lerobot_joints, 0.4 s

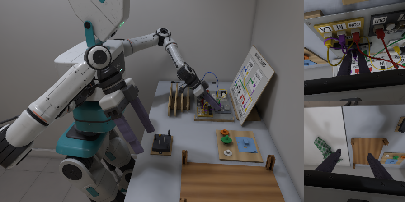R joints 106 93 -63 131 -80 105 -134, 344 -395 277, 43 -6 -90, 13 99 0, 89. L joints 99 46 -120 110 39 -56 90, 593 227 45, 68 3 -73, -4 100 0, 19. Torso joints 310. Base. Camera 489 -945 699, -18 86 -47, 98 18 -5
{"right_j1.pos": 105.9, "right_j2.pos": 92.8, "right_j3.pos": -62.8, "right_j4.pos": 130.9, "right_j5.pos": -80.3, "right_j6.pos": 105.1, "right_j7.pos": -134.5, "right_grip.pos": 70, "left_j1.pos": 98.9, "left_j2.pos": 46.4, "left_j3.pos": -120.4, "left_j4.pos": 110.4, "left_j5.pos": 38.8, "left_j6.pos": -55.7, "left_j7.pos": 90.5, "left_grip.pos": 15, "t1.pos": 310.1, "forward.pos": 0.0, "left.pos": 0.0, "turn_left.pos": 0.0}

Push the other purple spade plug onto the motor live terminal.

{"right_j1.pos": 106.0, "right_j2.pos": 92.7, "right_j3.pos": -62.7, "right_j4.pos": 130.7, "right_j5.pos": -80.2, "right_j6.pos": 105.3, "right_j7.pos": -134.5, "right_grip.pos": 69, "left_j1.pos": 105.7, "left_j2.pos": 50.5, "left_j3.pos": -119.2, "left_j4.pos": 118.1, "left_j5.pos": 44.6, "left_j6.pos": -60.4, "left_j7.pos": 87.6, "left_grip.pos": 15, "t1.pos": 308.6, "forward.pos": 0.1, "left.pos": 0.1, "turn_left.pos": 0.0}
